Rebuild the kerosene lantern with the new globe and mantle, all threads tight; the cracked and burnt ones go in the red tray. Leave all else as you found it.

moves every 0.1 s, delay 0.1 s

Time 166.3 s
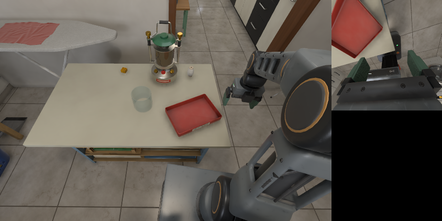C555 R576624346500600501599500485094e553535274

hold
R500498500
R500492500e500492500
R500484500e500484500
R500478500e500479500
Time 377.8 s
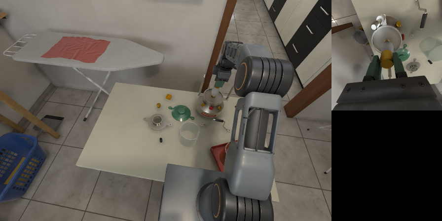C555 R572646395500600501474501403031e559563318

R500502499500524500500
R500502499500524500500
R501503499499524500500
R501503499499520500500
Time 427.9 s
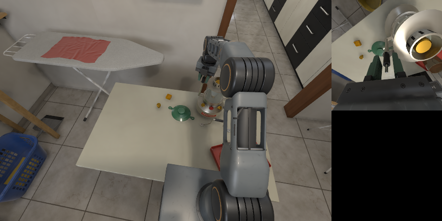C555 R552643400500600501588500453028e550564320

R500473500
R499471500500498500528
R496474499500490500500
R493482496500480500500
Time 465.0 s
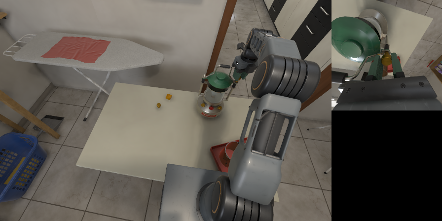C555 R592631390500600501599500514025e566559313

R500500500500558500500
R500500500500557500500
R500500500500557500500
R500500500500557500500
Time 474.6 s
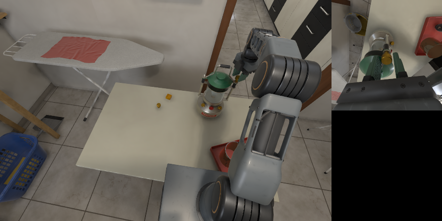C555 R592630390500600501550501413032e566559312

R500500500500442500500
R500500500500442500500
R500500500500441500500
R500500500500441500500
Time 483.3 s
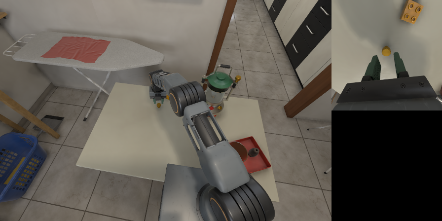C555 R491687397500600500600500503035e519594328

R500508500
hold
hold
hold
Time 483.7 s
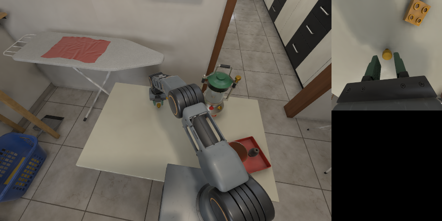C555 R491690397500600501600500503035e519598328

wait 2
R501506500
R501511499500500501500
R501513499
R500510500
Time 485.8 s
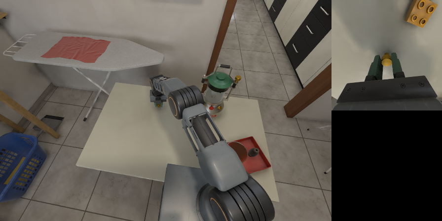C555 R491693397499600501600501504025e519599329

R516449502500468500500
R525446501499457500500
R534445501499452500500
R539445502500451499500
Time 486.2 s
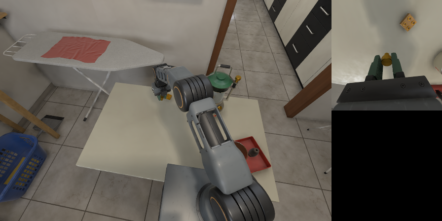C555 R498673397499600501589501545025e523584326

R543448502500452499500
R546449503500452500500
R549452503500452500500
R550454503500451500500
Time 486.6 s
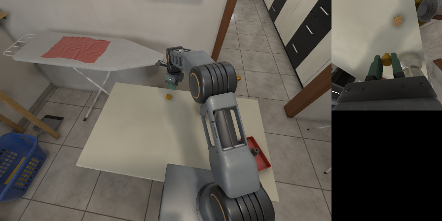C555 R515651398499600501538500592025e533569321

R551458502500450499500
R550461503500449499500
R544468502500450500500
R538475502500452500500
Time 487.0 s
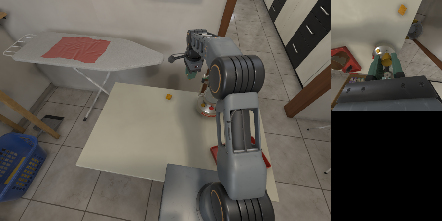C555 R536633399500600501468499595025e543561317

R530483502500457500500
R523489502500462500500
R515495501500472500500
R510499500500481499500
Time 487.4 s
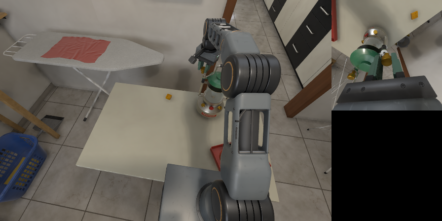C555 R550625399500600501418499557025e549559316

R505502500500489499500
R502503500500495500500
R501503500
hold
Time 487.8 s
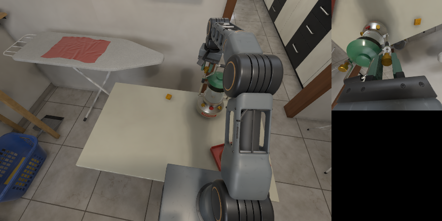C555 R553625399500600501409500541025e550560316

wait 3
R500500500
R499502501
R499503501
R500504501
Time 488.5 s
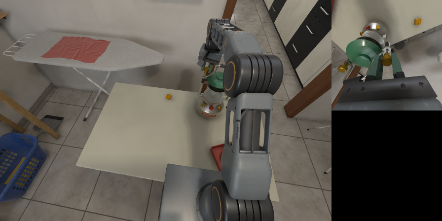C555 R553626399500600501409500541025e550560316

R500504500
R500505500
R500505500
R500505500
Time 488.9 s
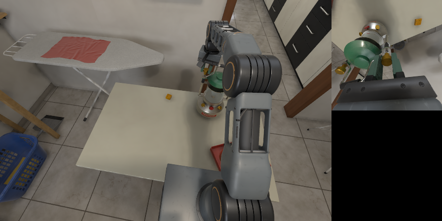C555 R552628400500600501409500541025e550560317

R500505499
R500504500
R500504500
R500504500
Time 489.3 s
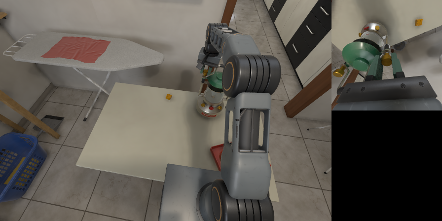C555 R552630399500600501409500541025e550561317

R500505500
R500505500
R500500500
hold
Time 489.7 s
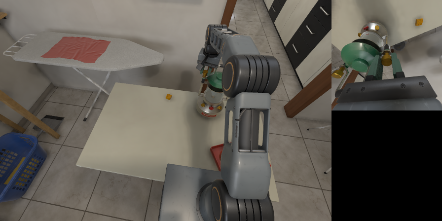C555 R552631400500600501409500541025e550561318

hold
hold
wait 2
R500500500500523500500
R500501500500547500500
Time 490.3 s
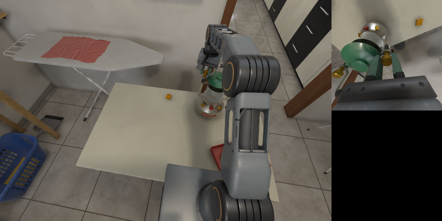C555 R552631400500600501409500541025e550561317

R500501500500558500500
R500501500500558500500
R500501500500558500500
R500501500500559500500
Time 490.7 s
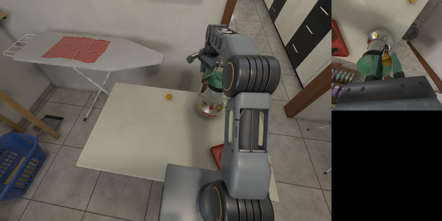C555 R552631400500600501460499592025e550561317

R500501500499558500500
R500501500499559500500
R500501500500559500500
R500501500500559500500
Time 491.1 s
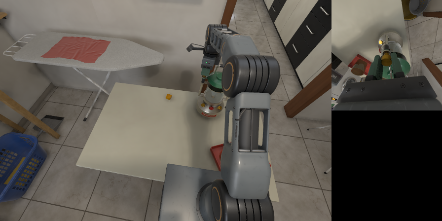C555 R552631400500600501543499590025e550561317

R500501500500558500500
R500501500500558500500
R500501500500558500500
R500501501500559500500
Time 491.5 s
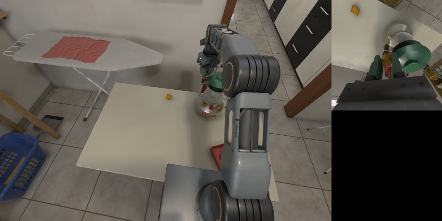C555 R552631400500600501596500528025e550561317

R500501500500558500500
R500501500500558500500
R500501500500559500500
R500501500500559500500
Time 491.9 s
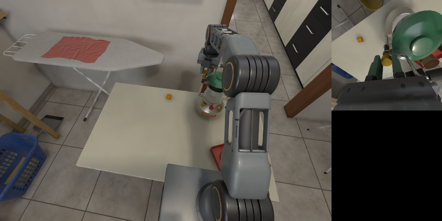C555 R552631400500600501584500446025e550561317

R500501500500558500500
R500501500500558500500
R500501500500558500500
R500501500500559500500
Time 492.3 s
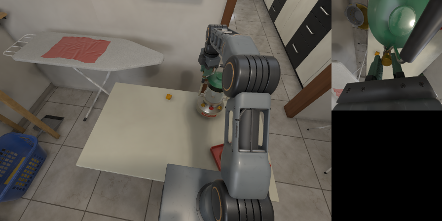C555 R553631400500600501516501401025e550561317

R500501500500559500500
R500501500500559500500
R500501500500559500500
R500501500500554500500
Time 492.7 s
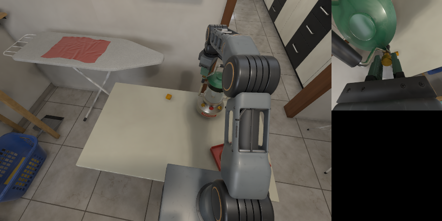C555 R553631400500600501435501424025e550561317

R500501500500534500500
R500501500500514500500
hold
hold
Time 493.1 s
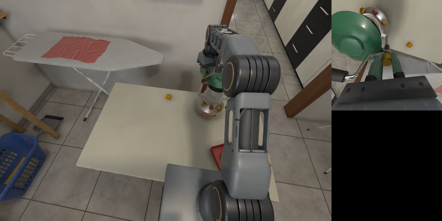C555 R553631400500600501406500466025e550561317

R500501500500499500510
R500501500500499500507
hold
hold
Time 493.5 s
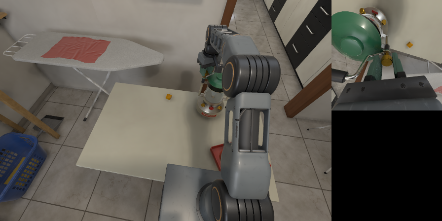C555 R552631400500600501406500466032e550561317

R502500501500496500500
R501499500500477500500
R501498501500456500500
R500498501500444500500
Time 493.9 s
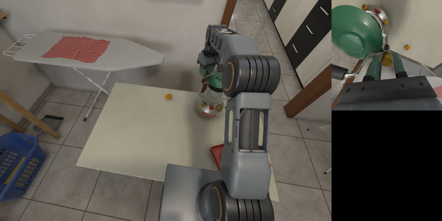C555 R553631399500600501415500447032e550561317

R500498500500442500500
R500498499500443500500
R500499500500443500500
R500500500500443501500
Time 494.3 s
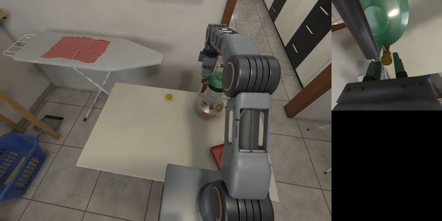C555 R553630399500600501482501402032e550561317

R500500500500442501500
R500500500500443500500
R500500500500443500500
R500499500500443500500
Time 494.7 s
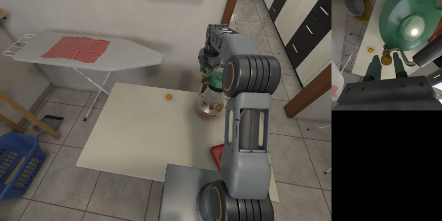C555 R553630400500600501561501421032e550561317

R500499500500443500500
R500499500500443500500
R500500500500443500500
R500500500500442500500
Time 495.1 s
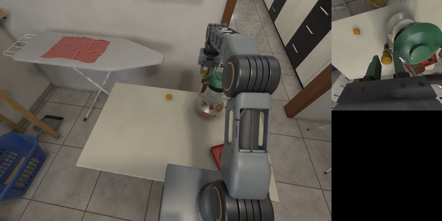C555 R553630400500600500600500491032e550561317

R500500500500442500500
R500500500500442500500
R500500500500443500500
R500500500500443500500
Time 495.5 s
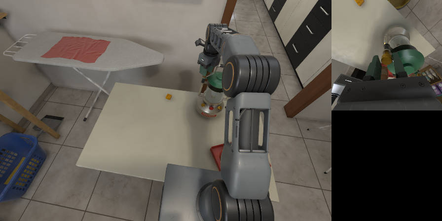C555 R553630400500600501573500568032e550561317

R500501500500443500500
R500501500500443500500
R500502500500447500469
R500501500500465500500
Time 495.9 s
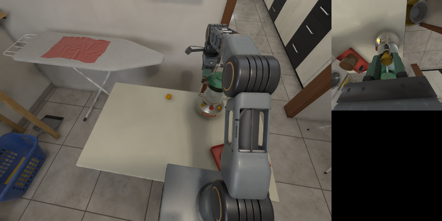C555 R553631400500600501500499600032e550561317

hold
hold
hold
hold
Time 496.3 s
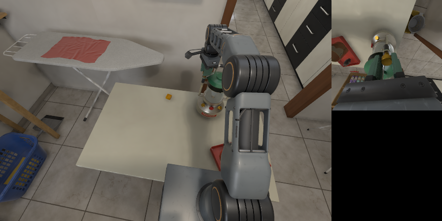C555 R552631400500600501479499598025e550561317

R500500500500504500500
R500500500500523500500
R500500500500544500500
R500500500500555500500
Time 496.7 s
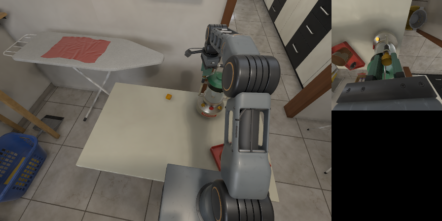C555 R552631400500600501501499600025e550561317

R500500500500557500500
R500500500500557500500
R500500500500557500500
R500500500500557500500
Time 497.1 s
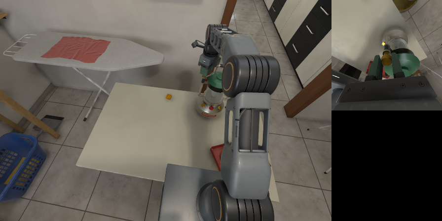C555 R552631400500600500574500567025e550561317

R500500500500557500500
R500500500500558500500
R500500500500557500500
R500500500500557500500
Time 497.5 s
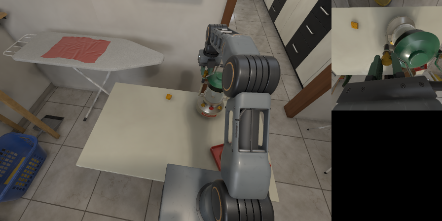C555 R552631400500600500600500490025e550561317

R500500500500555500500
R500500500500542500500
R500500500500528500500
R500500500500520500500
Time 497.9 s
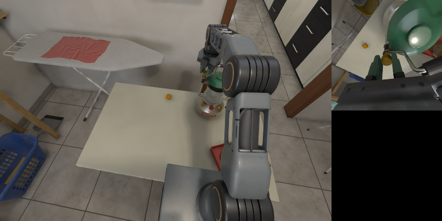C555 R552631400500600501571501429025e550561317

R500500500500519500500
R500500500500519500500
R500500500500521500500
R500500500500534500500
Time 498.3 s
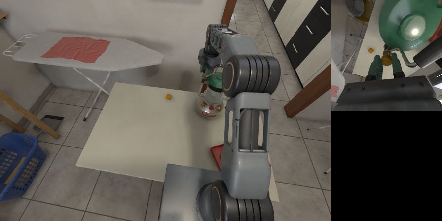C555 R553631400500600501548501412025e550561317

R500500500500548500500
R500500500500556500500
R500500500500557500500
R500500500500557500500
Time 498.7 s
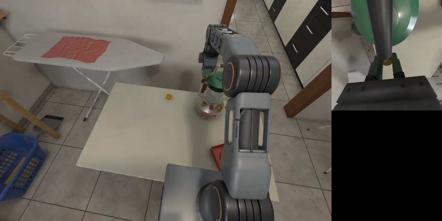C555 R553631400500600501481501402025e550561317

R500500500500557500500
R500500500500557500500
R500500500500554500500
R500500500500534500500
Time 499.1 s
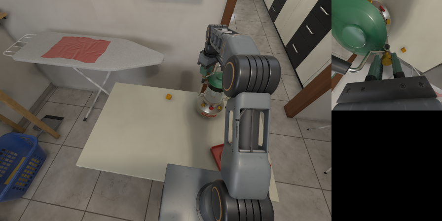C555 R553631400500600501415501447025e550561317

R500500500500514500500
hold
hold
R500500500500500500510
R500500500500500500507
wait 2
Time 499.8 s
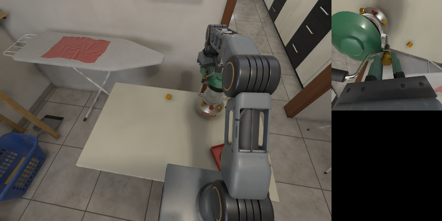C555 R552631400500600501406500466025e550561317

hold
hold
R500500500500496500500
R500499500500476500500
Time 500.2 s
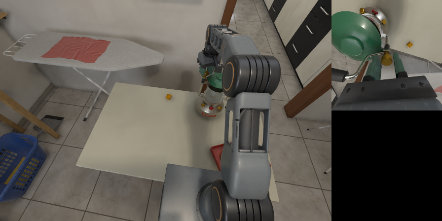C555 R552631400500600501406500466032e550561317

R500498500500456500500
R500498500500446500500
R500498500500443500500
R500499500500443500500
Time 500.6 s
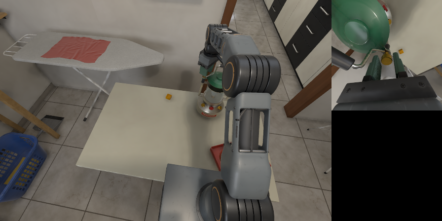C555 R552630400500600501436501423032e550561317

R500499500500442500500
R500500500500442500500
R500500500500443500500
R501500500500443500500
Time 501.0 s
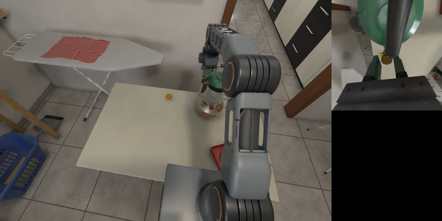C555 R552630400500600501514501401032e550561317

R501500500500443500500
R500500500500443500500
R500500500500444500500
R500500500500443500500
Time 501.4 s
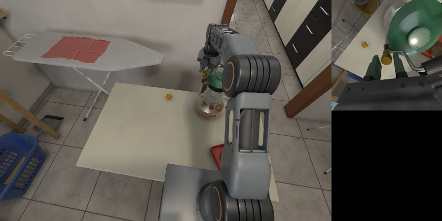C555 R553630400500600501582501443032e550561317

R500500500500442500500
R500500500500443500500
R500500500500443500500
R500500500500443500500
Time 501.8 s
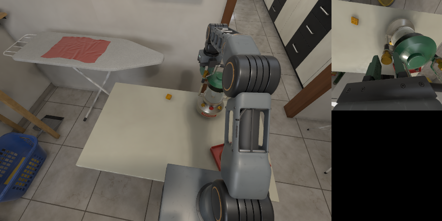C555 R553630400500600501597500522032e550561317

R500500500500443500500
R500501500500443500500
R500501500500442500500
R500502500500442500500
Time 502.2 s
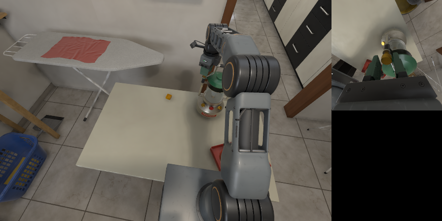C555 R553630400500600500549500587032e550561317

R500501500500447500468
R500501500500466500500
R500500500500486500500
hold
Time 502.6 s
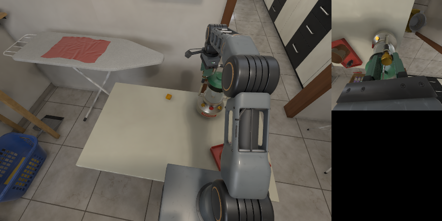C555 R553631400500600500481500598028e550561317

hold
hold
R500500500500504500500
R500500500500524500500
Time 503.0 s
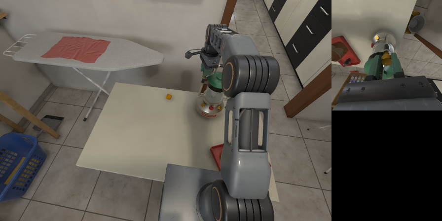C555 R553631400500600500479500598025e550561317

R500500500500545500500
R500500500500555500500
R500500500500556500500
R500500500500557500500
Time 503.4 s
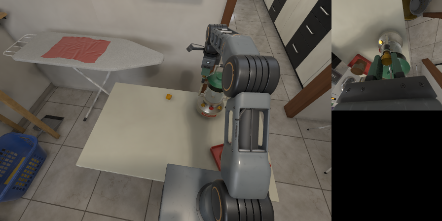C555 R553631400500600500541500591025e550561317

R500500500500558500500
R500500500500557500500
R500500500500557500500
R500500500500557499500
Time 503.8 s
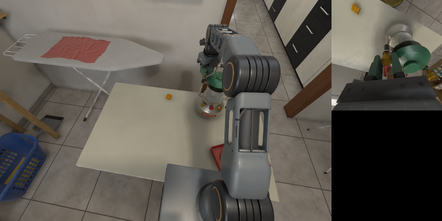C555 R552631400499600501595500531025e550561317

R500500500500558499500
R500500500500557500500
R500500500500557500500
R500500500500557500500
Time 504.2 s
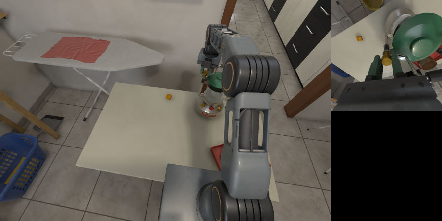C555 R552631400500600501587500451025e550561317

R500500500500557500500
R500500500500557500500
R500500500500557500500
R500500500500557500500
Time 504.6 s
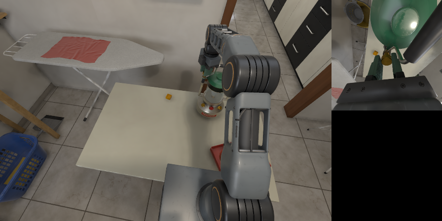C555 R552631400500600501523501403025e550561317

R500500500500558500500
R500500500500557500500
R500500500500557500500
R500500500500558500500
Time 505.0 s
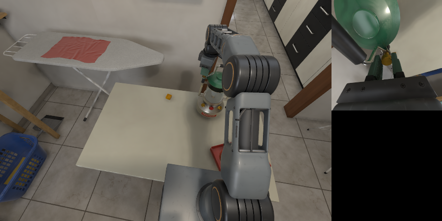C555 R552631400500600501443501418025e550561317

R500500500500553500500
R500500500500534500500
R500500500500513500500
hold
